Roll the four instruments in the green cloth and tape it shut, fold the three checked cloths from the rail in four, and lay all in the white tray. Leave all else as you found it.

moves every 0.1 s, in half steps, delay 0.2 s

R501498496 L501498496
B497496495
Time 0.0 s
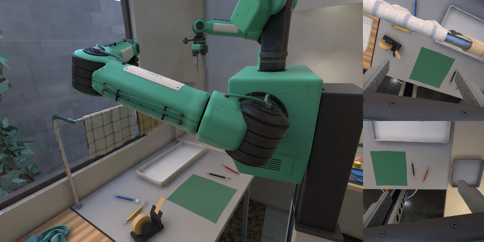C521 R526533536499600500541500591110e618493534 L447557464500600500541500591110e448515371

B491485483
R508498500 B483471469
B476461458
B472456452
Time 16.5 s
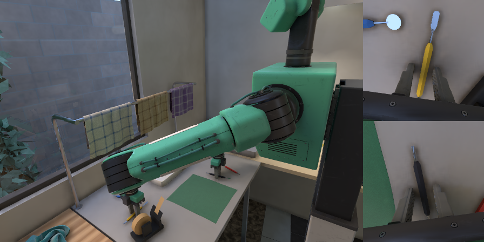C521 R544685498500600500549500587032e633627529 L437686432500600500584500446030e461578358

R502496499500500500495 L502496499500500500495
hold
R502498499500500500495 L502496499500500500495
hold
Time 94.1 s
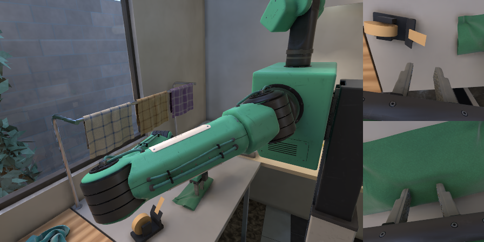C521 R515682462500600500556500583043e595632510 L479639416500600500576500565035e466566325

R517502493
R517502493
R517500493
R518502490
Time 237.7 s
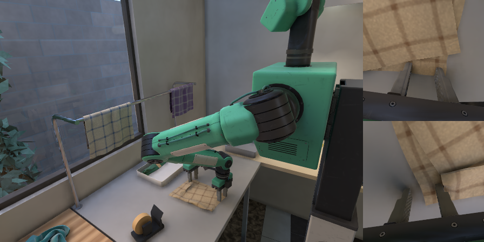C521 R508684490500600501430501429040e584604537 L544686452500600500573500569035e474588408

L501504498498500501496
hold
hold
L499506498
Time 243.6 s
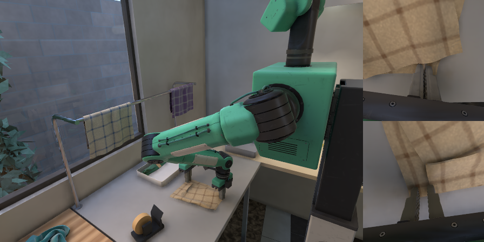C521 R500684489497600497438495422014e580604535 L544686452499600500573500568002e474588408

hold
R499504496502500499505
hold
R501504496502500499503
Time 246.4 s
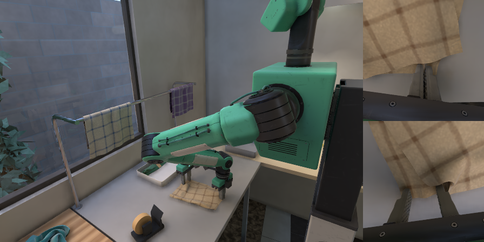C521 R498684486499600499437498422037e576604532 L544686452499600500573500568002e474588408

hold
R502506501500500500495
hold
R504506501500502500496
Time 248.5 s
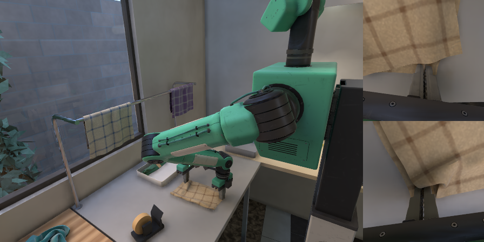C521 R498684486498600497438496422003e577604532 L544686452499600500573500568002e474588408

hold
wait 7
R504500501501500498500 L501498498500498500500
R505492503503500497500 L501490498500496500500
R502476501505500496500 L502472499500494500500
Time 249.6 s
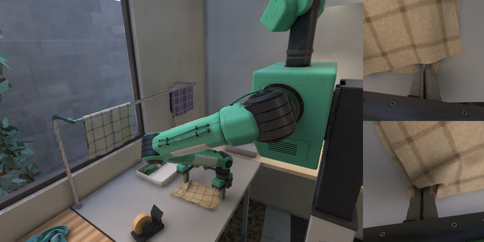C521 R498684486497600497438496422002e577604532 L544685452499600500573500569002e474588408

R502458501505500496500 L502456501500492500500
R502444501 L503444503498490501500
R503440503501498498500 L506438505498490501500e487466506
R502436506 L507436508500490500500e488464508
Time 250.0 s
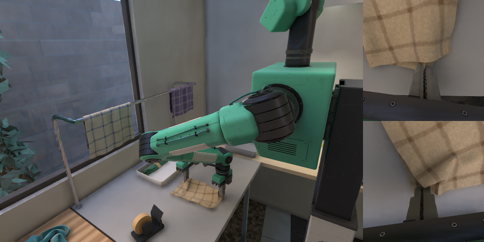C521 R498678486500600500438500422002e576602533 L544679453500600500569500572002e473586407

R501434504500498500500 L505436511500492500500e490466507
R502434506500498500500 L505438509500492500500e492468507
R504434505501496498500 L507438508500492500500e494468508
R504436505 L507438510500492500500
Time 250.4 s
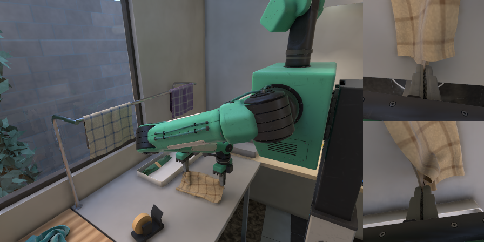C521 R498666488500600500439500421002e576596537 L545667454500600500565500576002e470579409

R504436505500498500500 L507438510500492500500
R505436509500498500500 L508436512500494500500
R507436510500498500500 L510436514500496500500
R508436512 L511438515e499462517
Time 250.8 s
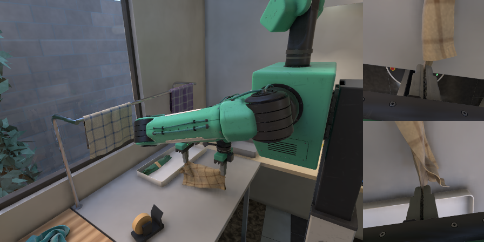C521 R499650489501600501441501419002e575590541 L546652457500600500559500580002e469573410

R508438514 L511438515500498500500
R509436516 L511438515
R510438514 L512440517
R510438514 L512440517
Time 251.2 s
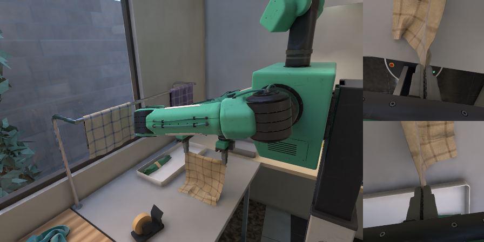C521 R501637492500600501441501419002e576584545 L548638461500600500558500581002e469565414

R511438515 L512438517
R511436515 L511438515
R511438515 L511440515e504462513
R510444514 L510446514
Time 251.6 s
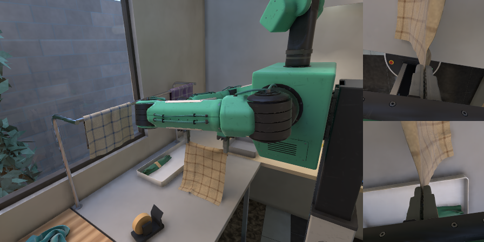C521 R503624496500600501441501419002e578578549 L550625464500600500558500581002e470558418

R507452510 L510452512
R506464506 L507464508
R503478503 L504478505
R502490501
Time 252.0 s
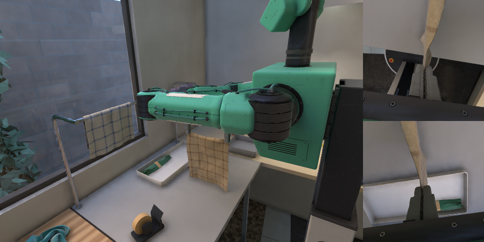C521 R505612499500600501441501419002e580572552 L552614468500600500558500581002e472551421

L501498498
hold
hold
hold
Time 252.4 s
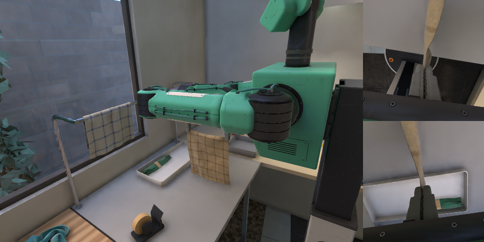C521 R505611500501600501441501419002e580571552 L552612468500600500558500581002e472549422

hold
L501498498
hold
hold
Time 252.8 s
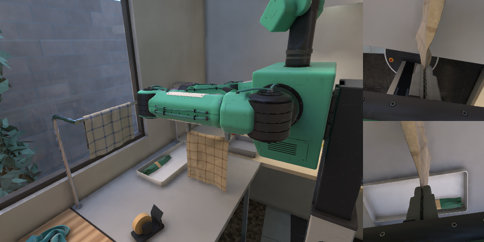C521 R505611500501600501441501419002e580571552 L552612468500600500558500581002e472549422

hold
hold
hold
hold
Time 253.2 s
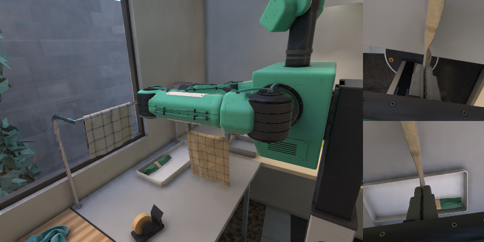C521 R505611500501600501441501419002e580571552 L552612468500600500558500581002e472549422

hold
hold
hold
hold
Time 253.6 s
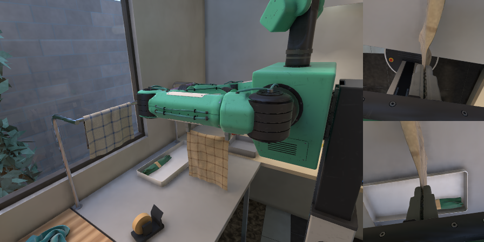C521 R505611500501600501441501419002e580571552 L552612468500600500558500581002e472549422

hold
hold
hold
hold
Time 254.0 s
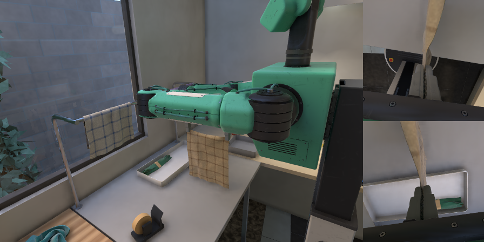C521 R505611500501600501441501419002e580571552 L552612468500600500558500581002e472549422

hold
hold
hold
hold
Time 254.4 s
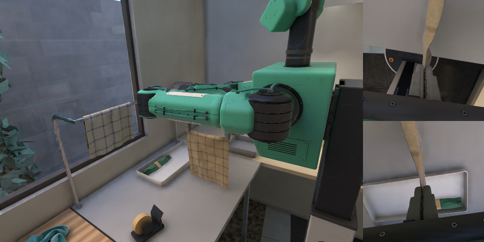C521 R505611500501600501441501419002e580571552 L552612468500600500558500581002e472549422

hold
hold
hold
hold
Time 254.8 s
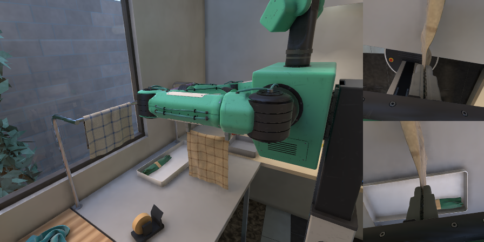C521 R505611500501600501441501419002e580571552 L552612468500600500558500581002e472549422

hold
hold
hold
hold
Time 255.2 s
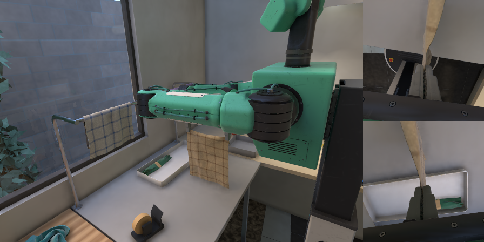C521 R505611500501600501441501419002e580571552 L552612468500600500558500581002e472549422

hold
hold
hold
hold
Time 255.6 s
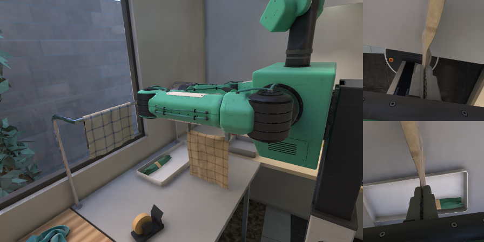C521 R505611500501600501441501419002e580571552 L552612468500600500558500581002e472549422

hold
hold
hold
hold
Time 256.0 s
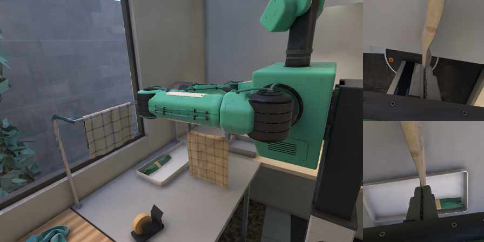C521 R505611500501600501441501419002e580571552 L552612468500600500558500581002e472549422

hold
hold
hold
hold
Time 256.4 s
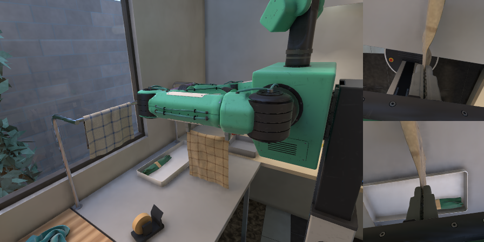C521 R505611500501600501441501419002e580571552 L552612468500600500558500581002e472549422

R498502494 L498502494
R496506489 L496506489
R490512482500498500500 L492512481
R487518477498498501500 L486518475
R483526472 L482524470
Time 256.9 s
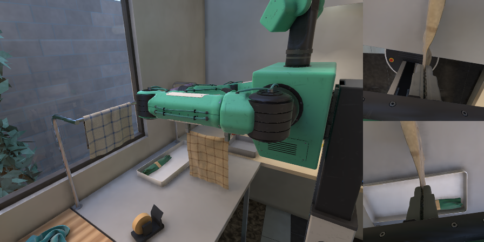C521 R505612499501600501441501419002e579571552 L552613468500600500558500581002e472550421

R482530468 L481530466
R482532468501500502500 L482532468
R482534468 L482534468
R482534470e477514478 L480534468
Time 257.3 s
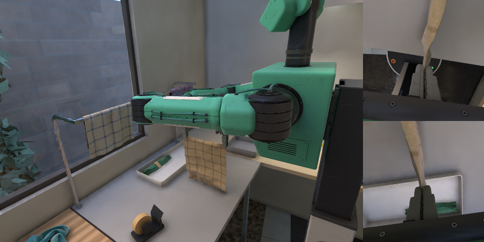C521 R501617494501600500442500419002e575574548 L548618462500600500558500581002e468553415

R482534470e477512478 L481534470
R482532470 L482534470
R482534470 L482534470
R482534470 L482534470e487512464
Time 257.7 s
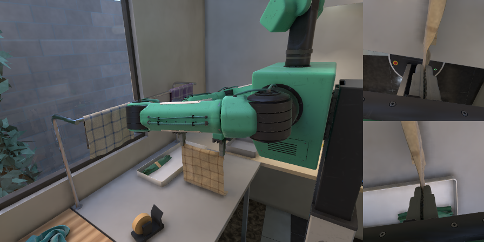C521 R496626487500600500442500419002e571577544 L543627455500600500558500581002e465557408

R483534472 L482534470
R481534470 L482534470
R482532470 L482532470
R482532470 L482532470
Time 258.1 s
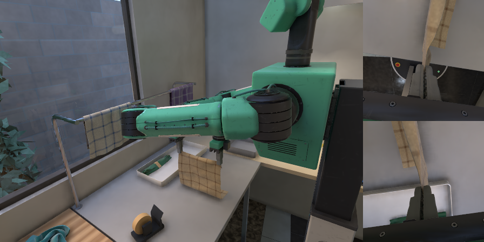C521 R492633481500600500442500419002e566581538 L539634449500600500558500581002e462560401

R481532470 L482532470
R482532470 L480532468
R482530468 L480532468
R481532470 L482532470e492508461
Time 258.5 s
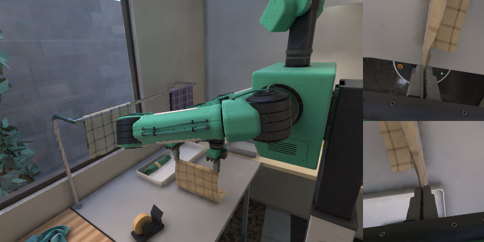C521 R488640475500600500442500419002e562585532 L535641443500600500558500581002e460564392

R482532470 L482532470e495506464
R482532470 L481532470
R482530470 L482532470
R484534474 L484532474
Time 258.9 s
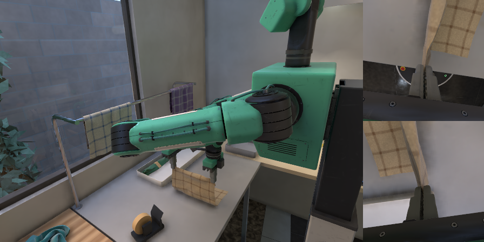C521 R483648468500600500442500419002e557588525 L530649436500600500558500581002e459567384

R490534480502498499500 L488534481502500499500
R504532501507500496500 L502534501507498496500
R518530524510500493500 L519532521510498493500
R528528537512500492500 L528528535512500492500e508526512
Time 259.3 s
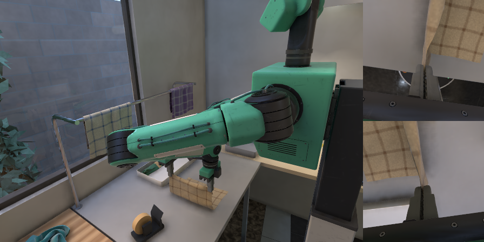C521 R479656463501600501442502418002e554591518 L526657431501600501558499581002e458570376

R531526539512500492500 L529526539512500492500
R530524537512500492500 L528524537512500492500
R528526535512500492500 L528526535512500492500
R527526534512500492500 L527528534512500492500
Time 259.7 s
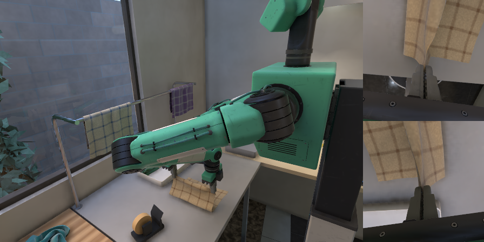C521 R484662470507599510442512419002e555593518 L531663438507599509557488581002e460576377

R527528534512500492500 L525530534512500492500
R527530534510500493500 L525530534513500494500e512528513
R525530534510500493500 L526530532511500495500
R522526531508500493500 L523526528508500493500
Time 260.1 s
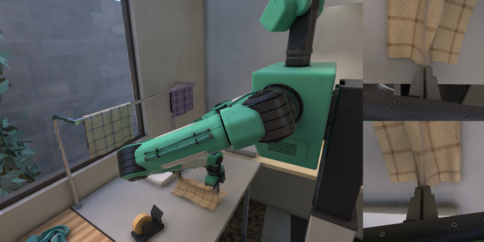C521 R489669477513597518443522421002e557594520 L537670446513598518556478580002e463584379

R520522523506500494500 L518522526508500493500
R515514516505500496500 L513516517
R509508510506500498500 L509510510504500499500
R506502505
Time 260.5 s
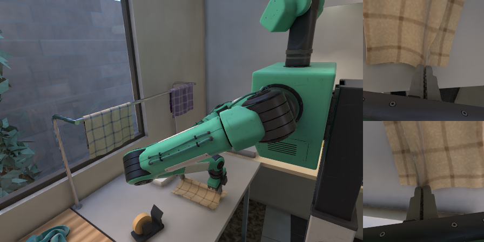C521 R493674483517596523444529422002e558596520 L541675451517596523556471578002e466590381

hold
L502498499
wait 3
R502498501
hold
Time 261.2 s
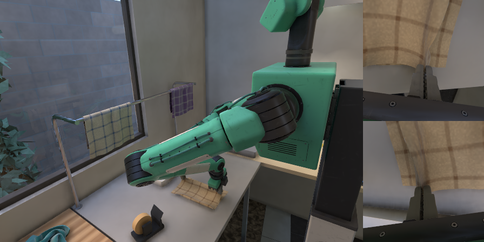C521 R494675485518595525445531423002e559596520 L541676453517595525555470578002e467591381

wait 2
R504502499498500501500 L504502501
R504504501497500503500 L505506503498500501500
R506510500493500504500e510500512 L507510504493500504500
R506514500490500507500 L508514506490500507500
R504516501486500510500 L508516506488500510500
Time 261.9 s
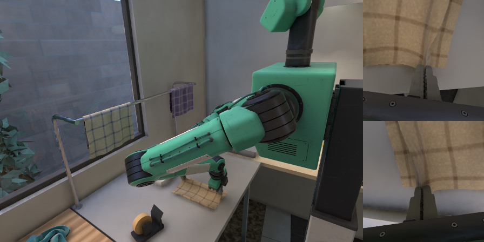C521 R495676485518595525445530422002e560597521 L542677453517595525555470578002e467592382

R504516499485500511500 L507518504486500510500
R504514499483500512500 L507516502485500511500
R504512499483500512500 L504512501483500512500e515498550
R504510499485500511500 L502510499483500512500e515496548
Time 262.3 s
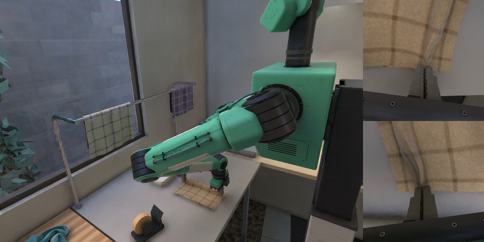C521 R495680485511598515443519420002e564598525 L543681454511598516557481580002e470594390

R504508499485500511500 L502510499485500511500e515498541
R502508499488500510500 L504508499488500508500
R502504499494500506500 L502504499494500506500
R501500496497500503500 L501500498497500503500
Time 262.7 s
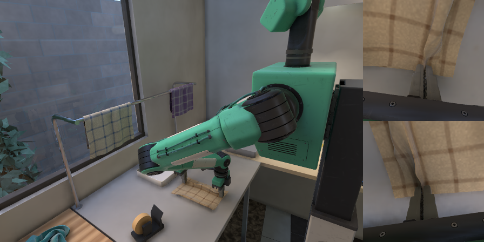C521 R495682485503600503442504419002e570601530 L544684454503600504558495581002e473594400

R501498498
hold
hold
hold
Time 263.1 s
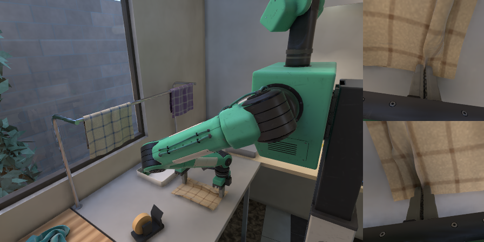C521 R496683484500600500442500419002e572601531 L544684454500600500558499581002e474594402

R502500499 L502500499
L502502499
R502502499 L502502499
R502502499500500500510 L502502499500500500510
R502500501500500500507 L502502501500500500507
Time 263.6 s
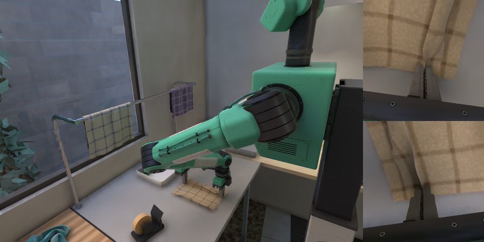C521 R496683485500600500442500419002e572601531 L544684454500600500558499581002e475594402

R503498503 L505500503500500500504
R506500505500500500504 L506496505
R506500505500500500512 L506496505500500500512
R506500505 L506498505
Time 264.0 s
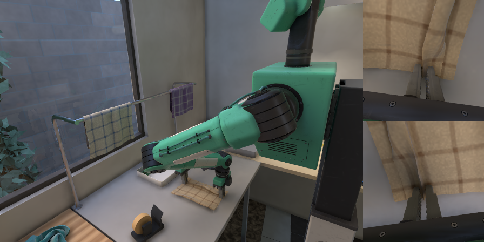C521 R496684485500600500442500419009e573602531 L544685455501600500558499582014e475594403

R506502505500500500506 L506498505500500500506
R506502505 L504500505
R506500506500500500506 L504500505500500500506
R506500506 L506502505
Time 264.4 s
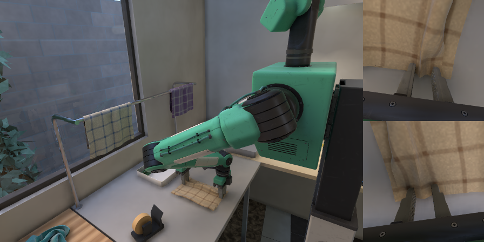C521 R497684486500600500442500419027e573602532 L545685456501600500558499582027e476595404

R506502505500500500507 L506502505501500502506
R506502505 L506502505
R506502505 L506502505
R505502503
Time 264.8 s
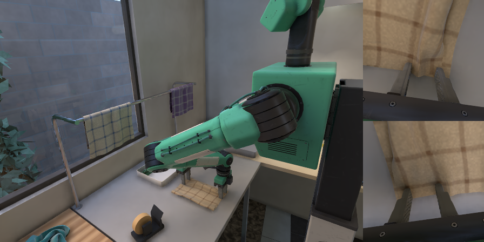C521 R498684488500600500442500419039e575601533 L546685457500600500558500582039e477595405

hold
hold
R504492499 L500492500
R504482501500504500500 L500482500499504498500
R503470503500512500500 L497472497499508498500
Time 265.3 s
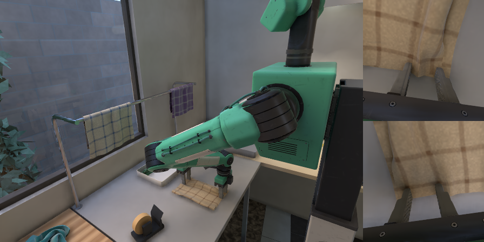C521 R498684488500600500442500419039e575601533 L546685458500600500558500582039e477596406

R504466505502520499500 L491468492500514500500
R506472505502526499500 L479470487500522500500
R508480506500530500500 L468476485500528500500
R509486508500530500500 L463480480500532500500e471454486
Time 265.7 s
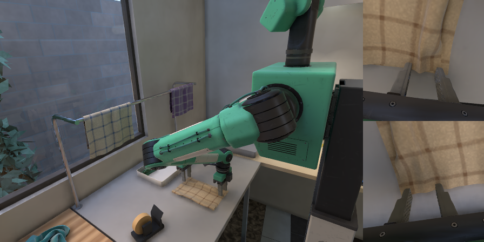C521 R499679489500600500435500424039e576600535 L545680457501600500563500578039e475592405

R507488510500528500500 L461482481500534500500
R507488510500530500500 L461484481500534500500
R509486510502532499500 L460484479500536500500
R511488509502534499500 L460486479500536500500
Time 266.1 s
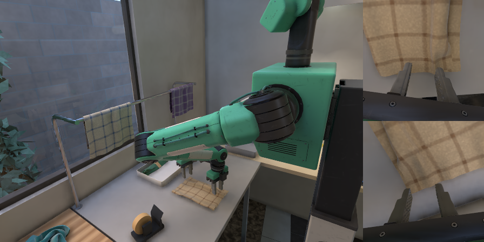C521 R500676491500600500422500437039e579600537 L538676454500600500577500564039e469583402

R509490508500534500500 L459486481500536500500e479456479
R509492508500534500500 L459486481500534500500e482454482
R509492508500534500500 L458486486500534500500
R508492506501534502500 L459488489500534500500
